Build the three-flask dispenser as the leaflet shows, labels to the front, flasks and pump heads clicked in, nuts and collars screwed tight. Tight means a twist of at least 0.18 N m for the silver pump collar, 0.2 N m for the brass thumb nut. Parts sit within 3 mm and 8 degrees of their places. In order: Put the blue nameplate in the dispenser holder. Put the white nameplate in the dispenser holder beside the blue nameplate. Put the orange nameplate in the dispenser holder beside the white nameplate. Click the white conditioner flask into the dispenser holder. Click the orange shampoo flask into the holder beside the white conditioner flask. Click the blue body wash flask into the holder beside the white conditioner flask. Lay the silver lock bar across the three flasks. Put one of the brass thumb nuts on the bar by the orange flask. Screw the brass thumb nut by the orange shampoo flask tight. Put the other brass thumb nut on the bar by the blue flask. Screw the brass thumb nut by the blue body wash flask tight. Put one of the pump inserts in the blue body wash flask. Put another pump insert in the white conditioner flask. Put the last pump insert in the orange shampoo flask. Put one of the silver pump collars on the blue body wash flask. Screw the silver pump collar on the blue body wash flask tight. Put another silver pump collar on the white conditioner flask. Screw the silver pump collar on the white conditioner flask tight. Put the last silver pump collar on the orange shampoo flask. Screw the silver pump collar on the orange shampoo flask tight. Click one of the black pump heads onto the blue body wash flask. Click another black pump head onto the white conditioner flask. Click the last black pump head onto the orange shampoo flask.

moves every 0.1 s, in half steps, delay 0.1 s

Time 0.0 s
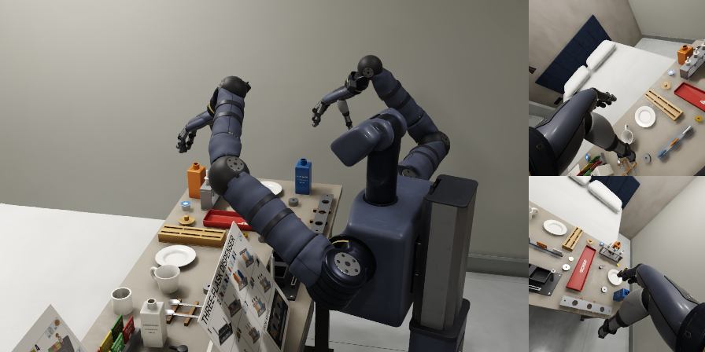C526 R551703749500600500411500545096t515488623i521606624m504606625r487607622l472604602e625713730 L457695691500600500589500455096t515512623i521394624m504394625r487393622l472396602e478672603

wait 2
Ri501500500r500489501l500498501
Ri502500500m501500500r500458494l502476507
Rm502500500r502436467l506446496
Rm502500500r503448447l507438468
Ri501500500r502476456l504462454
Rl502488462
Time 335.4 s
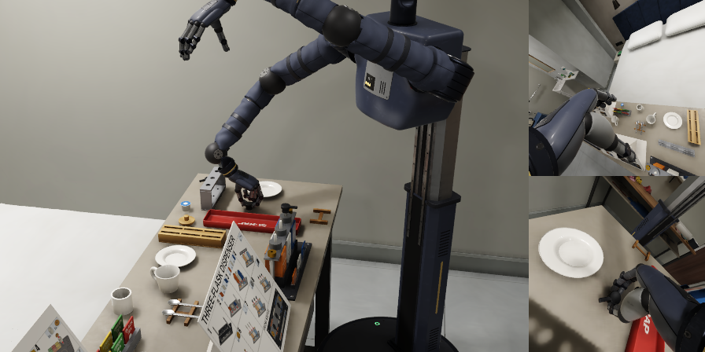C526 R483787781499600501600501492019t515530624i523564625m506565625r490540560l479540554e506685809 L461623689500600500590500545096t515512623i521394624m504394625r487393622l472396602e545600653

R500456497
R501434493
R504424485r500501498l500501498
R509422474
R511430462501504498500
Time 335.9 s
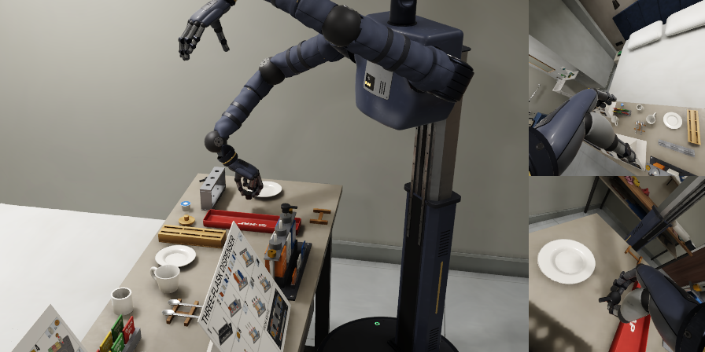C526 R483776780499600501600501492019t515530624i523564625m506565625r490541557l478541552e506678816 L461623689500600500590500545096t515512623i521394624m504394625r487393622l472396602e545600653

R512446455501514498500r499502499
R513462451498530499500
R514474452498554499500e507484519
R517476446500570500500
R519470425499576502500
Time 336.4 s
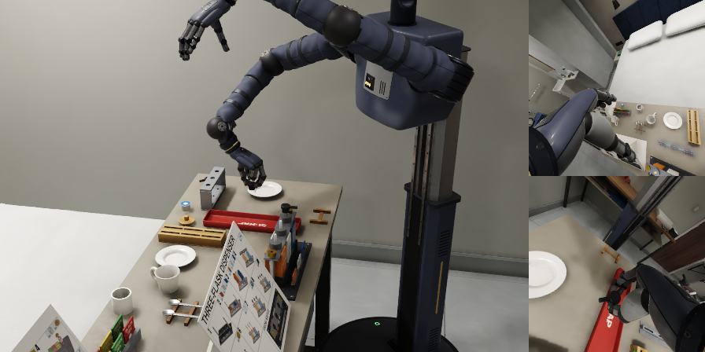C526 R487760768500600501595501469019t515530624i523564625m506565625r490543556l478542551e506672821 L461624688500600500590500545096t515512623i521394624m504394625r487393622l472396602e545600653

R526464404499578502500
R529462394499578502500
R528462395499574502500
R528466405497568500500
R525470414497562500500
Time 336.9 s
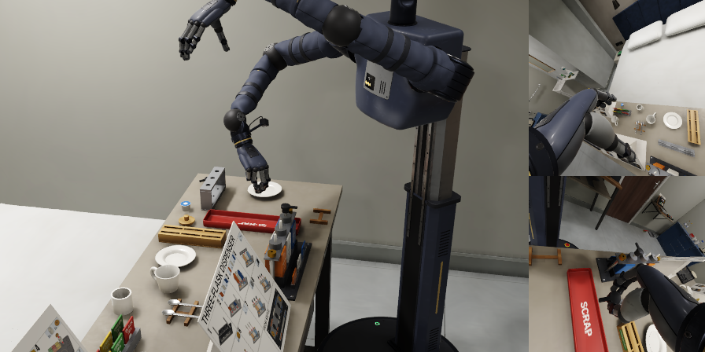C526 R493751743499600502552502414019t515530624i523564625m506565625r490543556l478542551e509670826 L461623689500600500590500545096t515512623i521394624m504394625r487393622l472396602e545600653

R526472417499558502500
R524470416499556502500e505544478
R525468414497558500500e523578470
R526468407499566502500e531600448
R527464400499574502500e528608417
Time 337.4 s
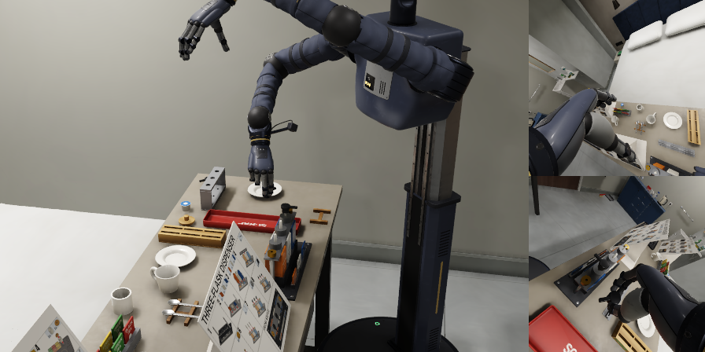C526 R500743720500600501499501400019t515530624i523564625m506565625r490543556l478542551e511680821 L461624689500600500590500545096t515512623i521394624m504394625r487393622l472396602e545600653

R526464399499578502500
R523466407500578503500
R518476429502570501500
R514490452502556501500
R514518459502532501500
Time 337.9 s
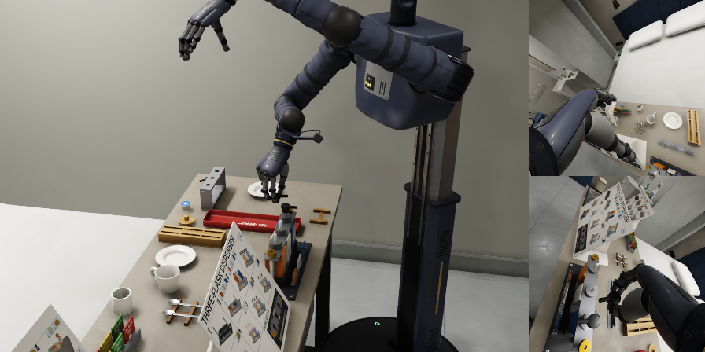C526 R506734696500600500436500424019t515530624i523564625m506565625r490543556l478542551e519706793 L461623688500600500590500545096t515512623i521394624m504394625r487393622l472396602e545600653

R514540459
R508546472
R503540490
R501524498
hold
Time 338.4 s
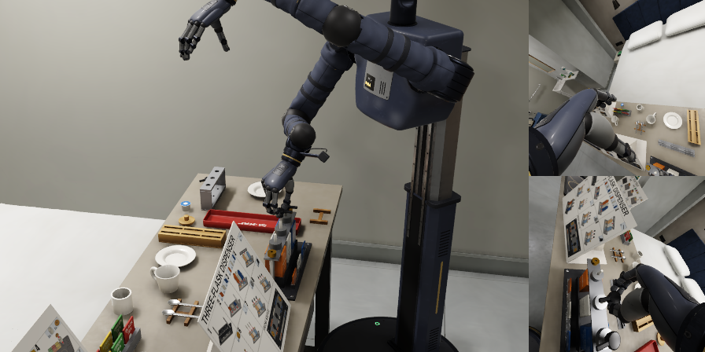C526 R508742688500600501425500433019t515530624i523564625m506565625r490543556l478542551e524711783 L461623689500600500590500545096t515512623i521394624m504394625r487393622l472396602e545600653

hold
hold
hold
R503502500500502500500
R504504498501504498500
R503506500
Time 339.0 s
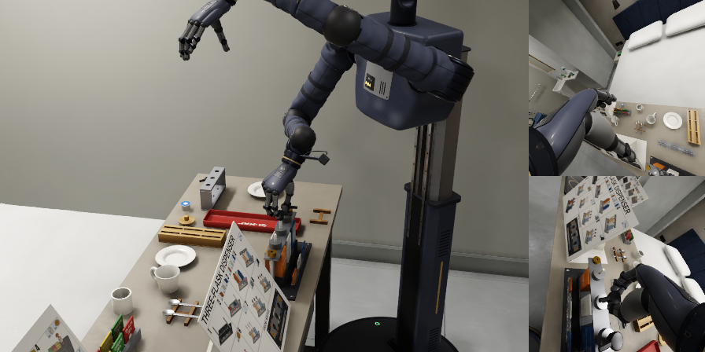C526 R509743688500600501425500434019t515530624i523564625m506565625r490543556l478542551e525712783 L461623689500600500590500545096t515512623i521394624m504394625r487393622l472396602e545600653

R501508498
R500510500
R500510500
R500510500
R502514501
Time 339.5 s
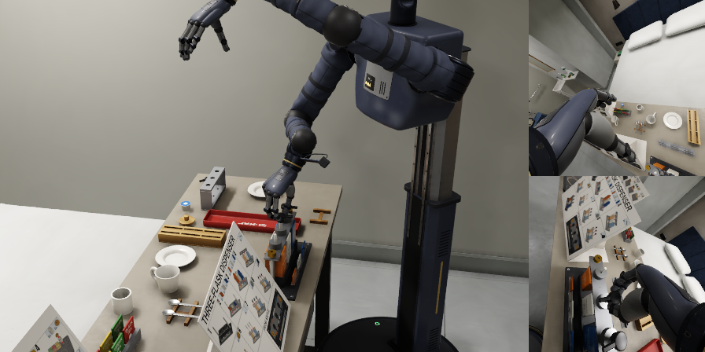C526 R509745687500600501424501435019t515530624i523564625m506565625r490543556l478542551e526712783 L461623689500600500590500545096t515512623i521394624m504394625r487393622l472396602e545600653

R502516501
R500518500e497498503
R500520500
R500522503i499491497m500492498
R500526503
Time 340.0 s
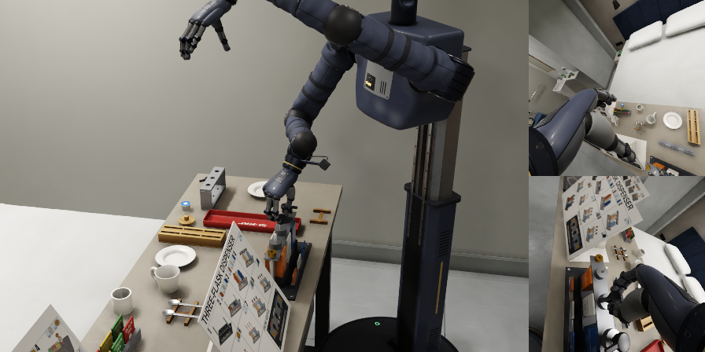C526 R509747687500600501424500435019t515529624i523563625m506564625r490543556l478542551e526712783 L461623689500600500590500545096t515512623i521394624m504394625r487393622l472396602e545600653

R500524503
Rm500491497
hold
hold
R500512503
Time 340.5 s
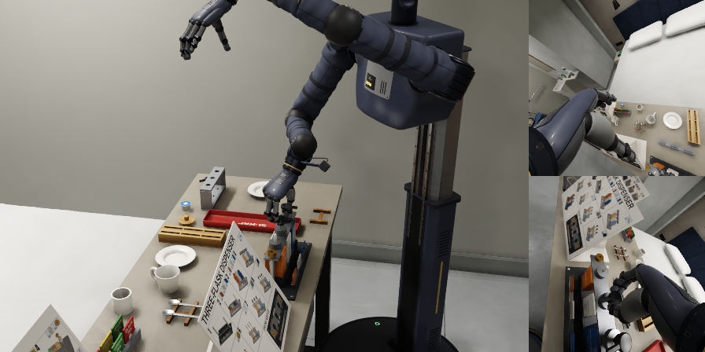C526 R509748687499600500424500435019t515529624i524562625m506564625r490543556l478542551e526712783 L462623689500600500590500545096t515512623i521394624m504394625r487393622l472396602e545600653

R502506501
R502500501
R502494501
hold
R502496501
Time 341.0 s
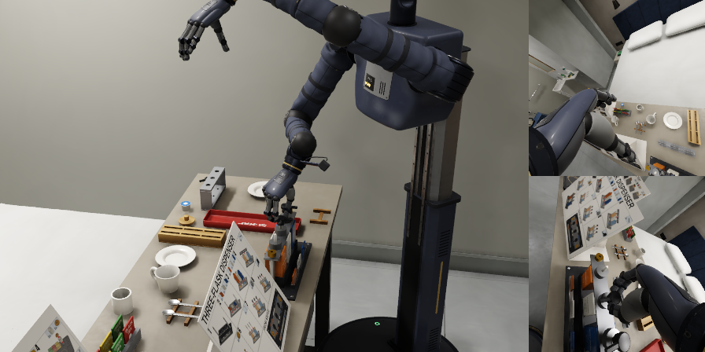C526 R509748687500600502424501435019t515529624i524563625m507564625r490543556l478542551e526712783 L461624688500600500590500545096t515512623i521394624m504394625r487393622l472396602e545600653

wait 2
R500498500t501514496i499493498m499492497
R502500501t500505499i500498499m500497499
Rt500499500i500501500m500501500
Rt500498500i500502500m500502500
Rt500497500i500503500m500503500
Rt500496500i500504500m500504500
Rt500493500i499508500m500509499r500498504l500498504
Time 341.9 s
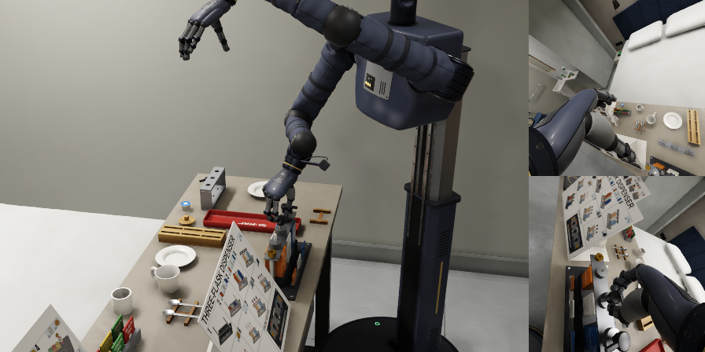C526 R509747688500600501424501435024t515527624i524566625m506567626r490543556l478542551e526712783 L461623689500600500590500545096t515512623i521394624m504394625r487393622l472396602e545600653

Rm500506499l500499503
Rm500504500r500498507l501498506
Rt500498500r500500504
R500498500r500500502l500500503
R500482500r500500502l500500502
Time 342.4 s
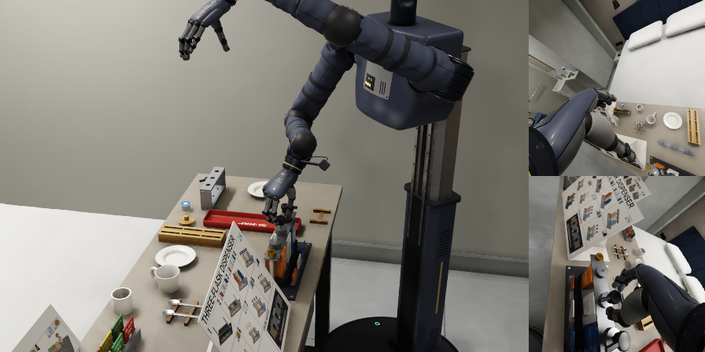C526 R509748688500600501424501435039t514520624i523574625m506575625r490541562l478539556e526712783 L461623689500600500590500545096t515512623i521394624m504394625r487393622l472396602e545600653

R499462502t501498501i500501501r500500502
R493456515500506500500l501499502
R483460535500514500500i500501500r500500502l501500501
R471478565500528500500l501500501
R462498588500540500500e511492562
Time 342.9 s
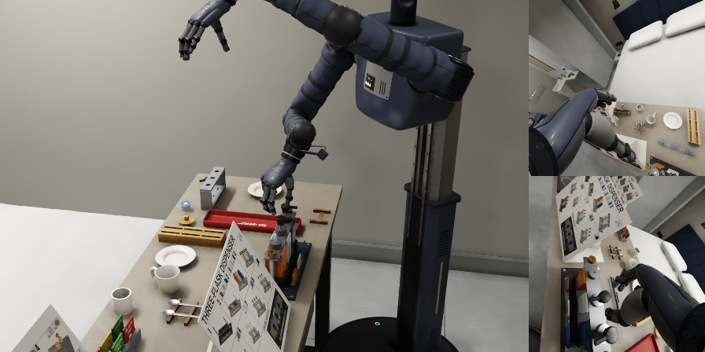C526 R507739691500600501421501438041t515518625i524575626m506575625r490541565l479539559e525711785 L461623688500600500590500545096t515512623i521394624m504394625r487393622l472396602e545600653

R458508603500546500500r500499501e513488571
R454508607500546500500
R452508606500546500500
R452508606502546501500
R455508606502548501500
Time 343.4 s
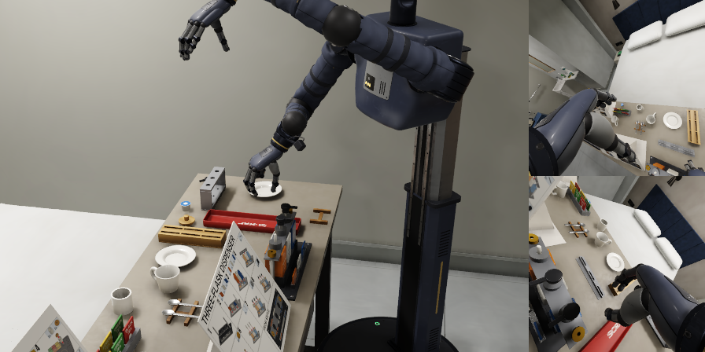C526 R495740718501600500403501475042t515518625i524575625m506575625r490540566l479539559e529708803 L461623689500600500590500545096t515512623i521394624m504394625r487393622l472396602e545600653

R455508606500548500500e515474557
R452508606501546498500e512470554
R452508606503546500500e514472548
R452508606502546501500e514474543
R453508605502546501500e515476539
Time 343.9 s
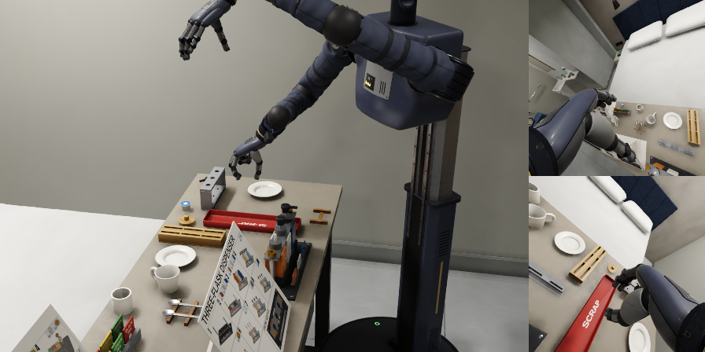C526 R484742745501600500401501515042t515518625i524575625m506575625r490540566l479539559e534701819 L461623689500600500590500545096t515512623i521394624m504394625r487393622l472396602e545600653

R453508605502546501500e513478532
R455508606500546500500e511480527
R454508607500548500500e506482524
R452508606502548501500
R452506606502546501500
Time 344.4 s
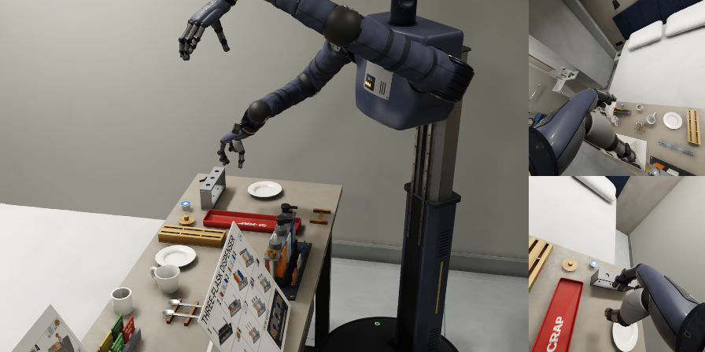C526 R470744777501600499420501560042t515518625i524575625m506575625r490540566l479539559e537695828 L461623689500600500590500545096t515512623i521394624m504394625r487393622l472396602e545600653

R455506606502546501500
R455506606502546501500e490494499
R455508603501548498500e481496494
R457508594500554500500e473504482
R462508586502558501500
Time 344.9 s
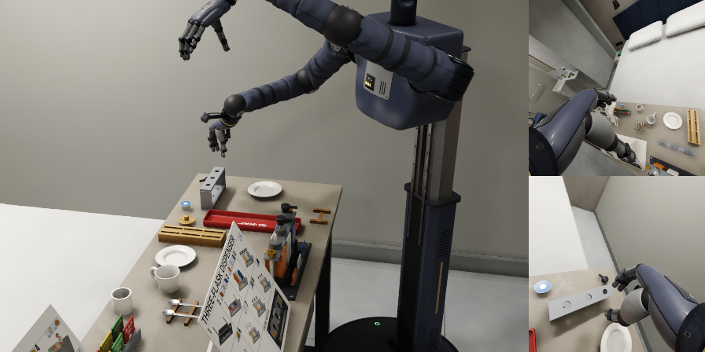C526 R457746806501600499453501589042t515518625i524575625m506575625r490540566l479539559e536693829 L461623689500600500590500545096t515512623i521394624m504394625r487393622l472396602e545600653

R469512571503550500500
R474518559503536500500
R475534555502520501500
R476550553
R482566543
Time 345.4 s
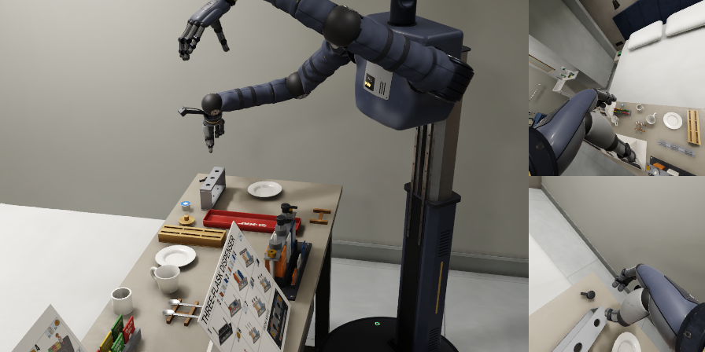C526 R449750824501600499490501600042t515518625i524575625m506575625r490540566l479539559e528695822 L461624689500600500590500545096t515512623i521394624m504394625r487393622l472396602e545600653

R488576527
R494582513
R497580503
R500566497
R500546497
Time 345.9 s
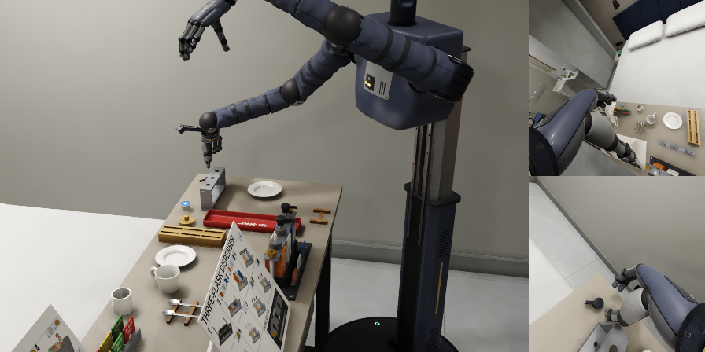C526 R445772833501600499492501600042t515518625i524575625m506575625r490540566l479539559e524699814 L461623689500600500590500545096t515512623i521394624m504394625r487393622l472396602e545600653

R501522498
hold
R500500500
hold
hold
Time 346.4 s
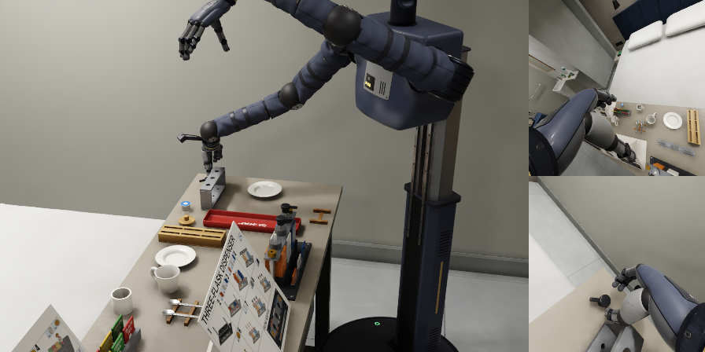C526 R445778832500600499491501600042t515518625i524575625m506575625r490540566l479539559e523700811 L461623689500600500590500545096t515512623i521394624m504394625r487393622l472396602e545600653

R498516496
R497534495t500506500i500496500m500496500
R497540495t500514500i500488500m500488500
R497532497503498500500m500488500
R498518499t500503499i500499500m500498499
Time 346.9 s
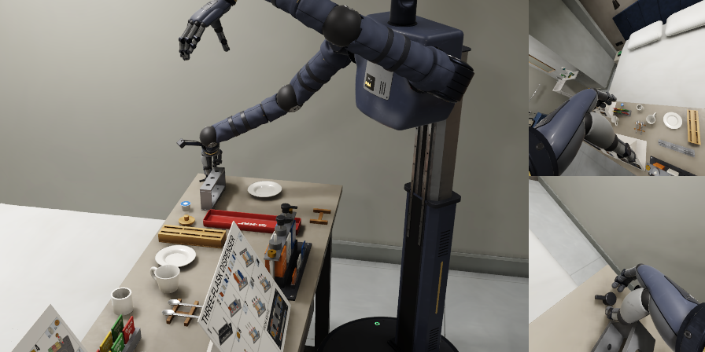C526 R444784832500600499491501600032t515523625i524571625m506571626r490540566l479539559e520701806 L461623689500600500590500545096t515512623i521394624m504394625r487393622l472396602e545600653

R501506498t500509497i500497499m500496498r500500498l500500499
Rt501517495i499494498m499493497r500500497l500500497
Rt501520494i499490498m499490497
Rr500500497l501500497
Ri499491497m500490496r500500497l501501498
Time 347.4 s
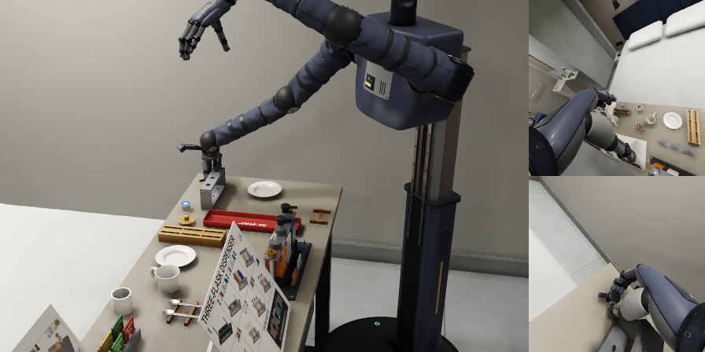C526 R444787831500600501490499600020t515531624i524566625m506566625r490540564l479539558e519701804 L461623689500600500590500545096t515512623i521394624m504394625r487393622l472396602e545600653

Rl501501498
Rr500500497l500500498
Rm500490497l500500498
hold
Rr500501497l500501498
R500502503
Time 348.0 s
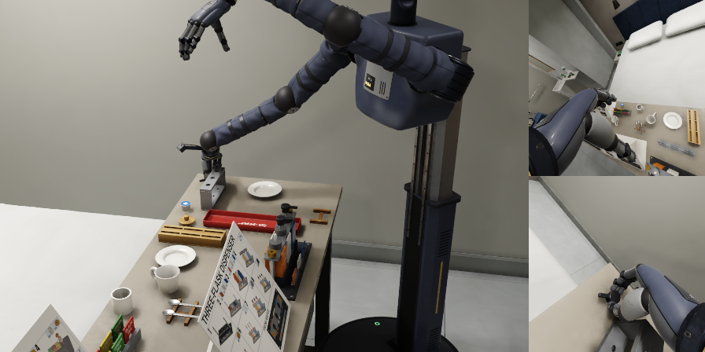C526 R444787831500600501490499600019t515531624i524565625m506565625r490540559l479540553e519701804 L461623689500600500590500545096t515512623i521394624m504394625r487393622l472396602e545600653

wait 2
Rr500502499l500501499
hold
R500490500
R500470500
R500446497e520490541
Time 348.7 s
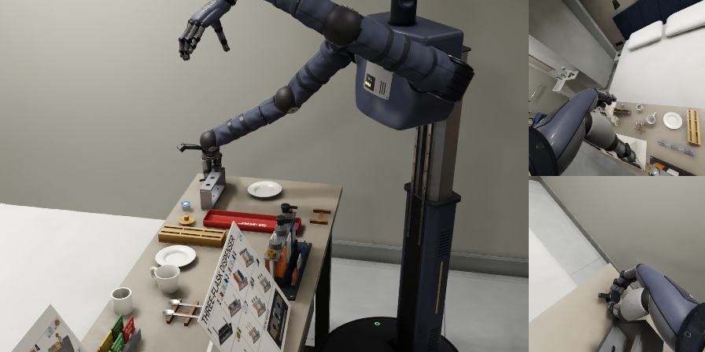C526 R444786832500600501491499600019t515531624i524565625m506565625r490542556l478542551e519701805 L461623689500600500590500545096t515512623i521394624m504394625r487393622l472396602e545600653

R502426494
R506416490
R508414481
R511418468
R515426455
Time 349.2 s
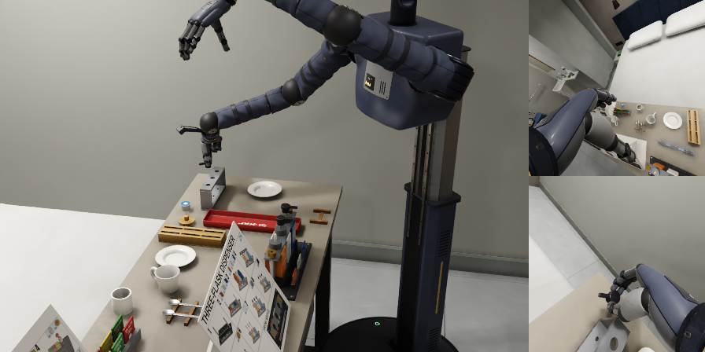C526 R445767829500600501490499600019t515531624i524565625m506565625r490542556l478542551e525698816 L461623689500600500590500545096t515512623i521394624m504394625r487393622l472396602e545600653

R519436443
R526448433
R527462431498488499500e512500508
R524476434498464499500e521492525
R524484434498444499500
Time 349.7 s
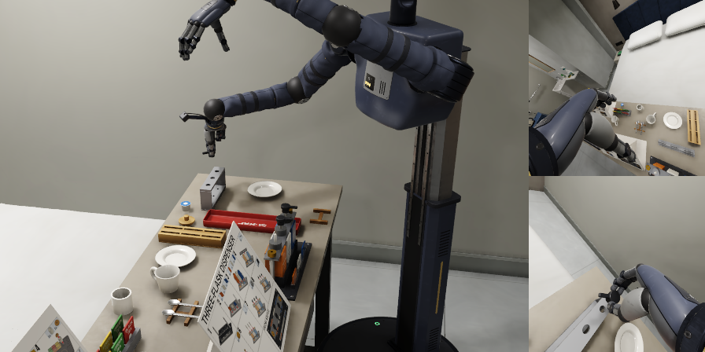C526 R451751814500600501487499599019t515531624i524565625m506565625r490542556l478542551e529697820 L461623689500600500590500545096t515512623i521394624m504394625r487393622l472396602e545600653

R528488427498434499500
R532490412498434499500
R540492397500442500500
R542490389500450500500e503502500
R541490386498452499500e496506492
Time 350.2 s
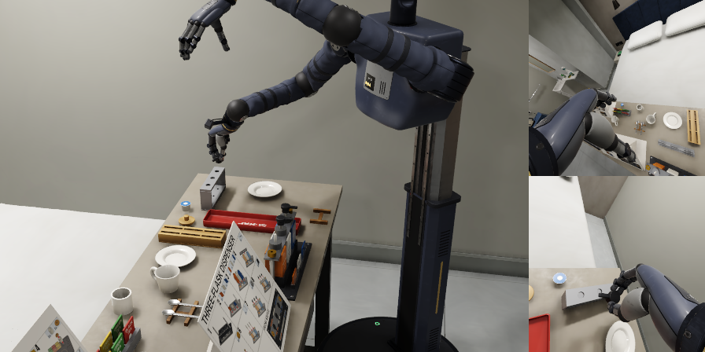C526 R459747792500600501436499577019t515531624i524565625m506565625r490542556l478542551e535695827 L461623689500600500590500545096t515512623i521394624m504394625r487393622l472396602e545600653

R541490386498450499500e494510485
R541490386498450499500e492516478
R542490389498452499500e489518473
R542490389497452500500e486520467
R543490387499452502500e484522463
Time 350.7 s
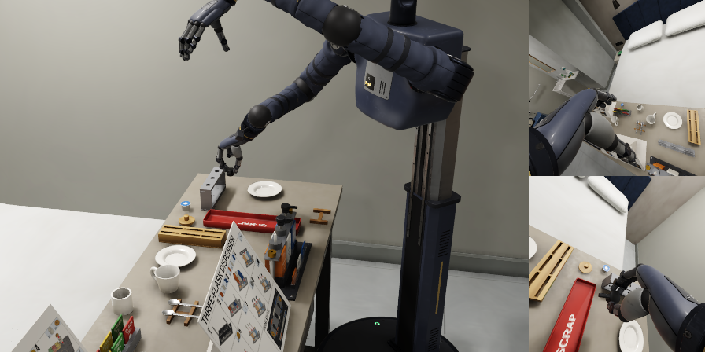C526 R471745761500600501408500540019t515531624i524565625m506565625r490542556l478542551e533698821 L461623689500600500590500545096t515512623i521394624m504394625r487393622l472396602e545600653

R543490387500452500500e482522456
R540490387498452499500e480520452
R540490387498450499500e479520448
R542490389498450499500e477520444
R543490387498452499500e478518439
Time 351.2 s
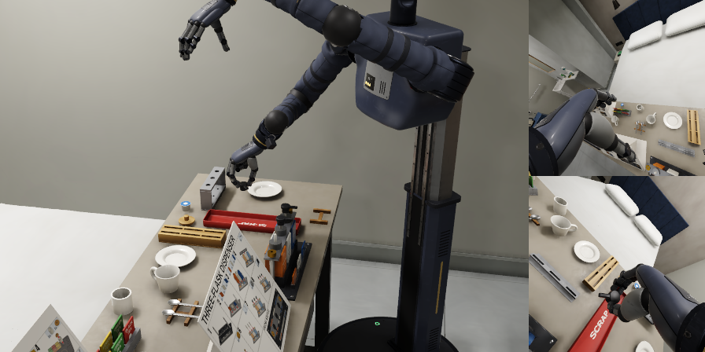C526 R482742730500600501400500495019t515531624i524565625m506565625r490542556l478542551e528704809 L461623689500600500590500545096t515512623i521394624m504394625r487393622l472396602e545600653

R543490387498452499500e477514434
R542490389500452500500e476510432
R542490389500452500500
R543488387498450499500
R542488389497450500500
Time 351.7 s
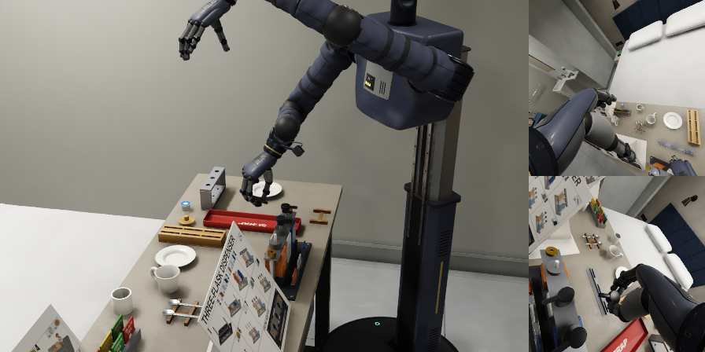C526 R494739699500600501413501451019t515531624i524565625m506565625r490542556l478542551e522708790 L461623689500600500590500545096t515512623i521394624m504394625r487393622l472396602e545600653

R542490389497452500500
R536494405498458499500
R525502430498468499500e483490452
R515518458498480499500
R507530482
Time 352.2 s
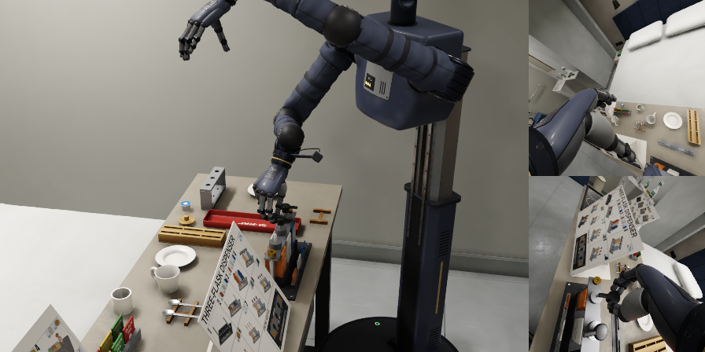C526 R504738672500600501440500420019t515531624i524565625m506565625r490542556l478542551e516707771 L461623688500600500589500545096t515512623i521394624m504394625r487393622l472396602e545600653

R504528495
R501514498
R500504500
hold
hold
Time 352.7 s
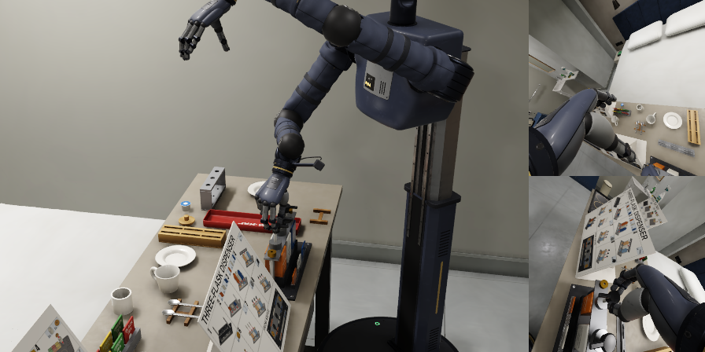C526 R505743669500600500443500418019t515531624i524565625m506565625r490542556l478542551e517708769 L461623689500600500590500545096t515512623i521394624m504394625r487393622l472396602e545600653

R500500500503500503500t502518494i498491498
R500502500506502508500
R498506499506502508500
R500508500505502504500
R500510500
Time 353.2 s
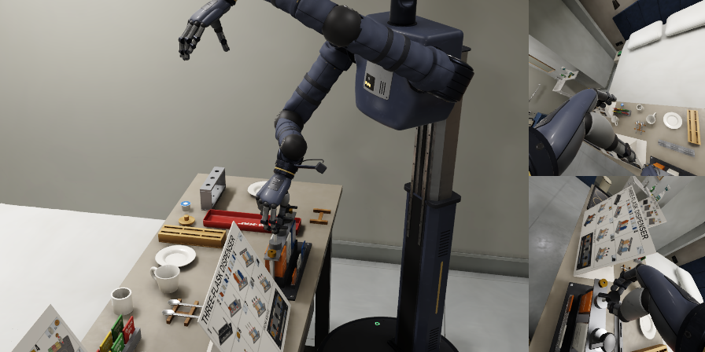C526 R505743670496600504442501418019t516531624i523565625m506565625r490542556l478542551e518708768 L461623689500600500590500545096t515512623i521394624m504394625r487393622l472396602e545600653

R500512500
R500510500
R502512501
R502514501
R502516501
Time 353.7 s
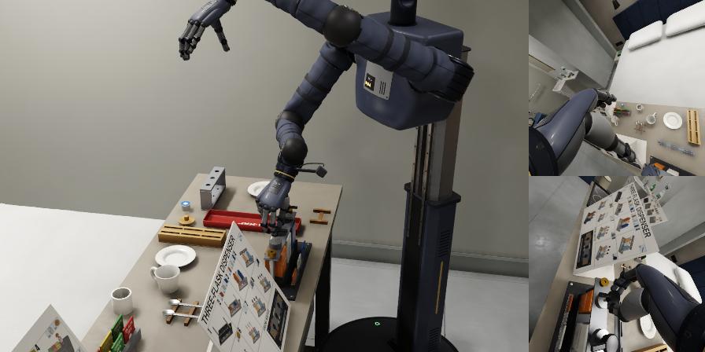C526 R505746669496600504442501419019t516531624i523565625m506565625r490542556l478542551e518708767 L461623689500600500590500545096t515512623i521394624m504394625r487393622l472396602e545600653

R500518503
R500522503
R500526503
R500528503
hold
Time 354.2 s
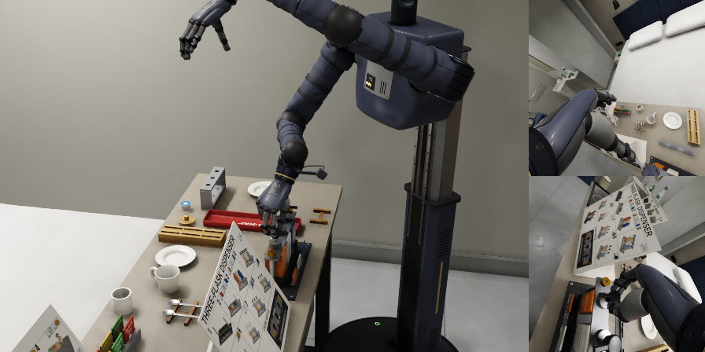C526 R505748669495600504442500419019t516530624i523565625m506565625r490542556l478542551e519709768 L461623689500600500590500545096t515512623i521394624m504394625r487393622l472396602e545600653

R500520503
hold
hold
R500512503
R500506503
R500500503
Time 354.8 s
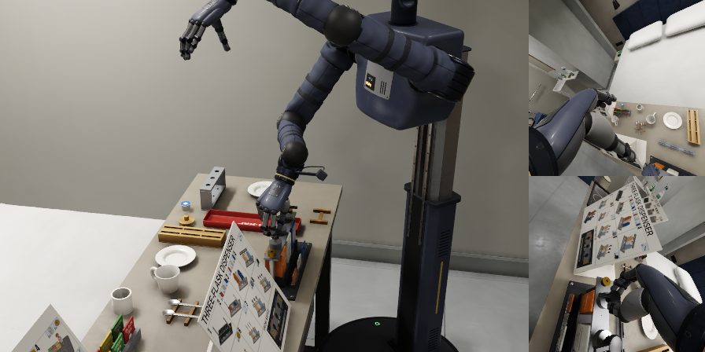C526 R505748669495600504442500419019t516530624i523564625m506564625r490542556l478542551e519709768 L461623689500600500590500545096t515512623i521394624m504394625r487393622l472396602e545600653

R500494503
hold
hold
hold
R502498501t500510498i499495499m500495498
R500500500t500499500i500499500m500499500
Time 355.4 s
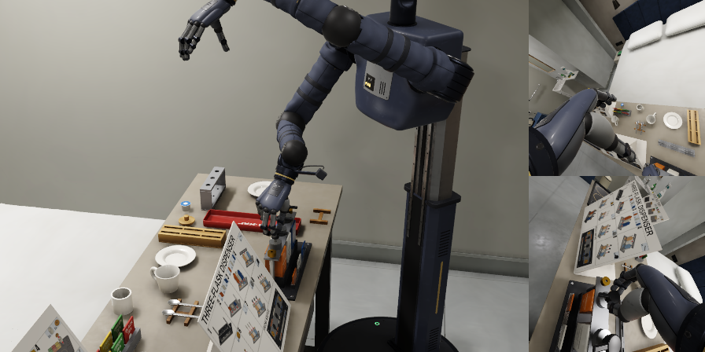C526 R504747669496600504442501419020t516530624i523565625m506565625r490542556l478542551e519709768 L461623688500600500590500545096t515512623i521394624m504394625r487393622l472396602e545600653

Rt500498500i500501500m500501500
R502500501t500497500i500503500m500503500
Rt500497500i500504500m500504500
Rt500492500i500508500m500508500r500499502l500499501
Rr500497503l500500503
Rt499494500i500504500r500498506l500499503
